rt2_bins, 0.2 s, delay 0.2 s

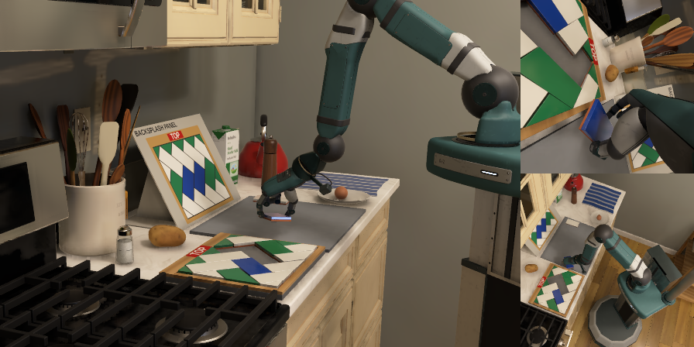R 316 -428 79, -20 -41 -89, 89 -46 1, 31, tips 15 16 124, 15 81 125, 7 45 63. Base. Camera 1226 1063 540, -49 -85 -20, -87 49 3

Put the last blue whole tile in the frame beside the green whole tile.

0 155 159 126 139 124 136 211 128 128 128 128 128 128 128 128 128 128 128 128
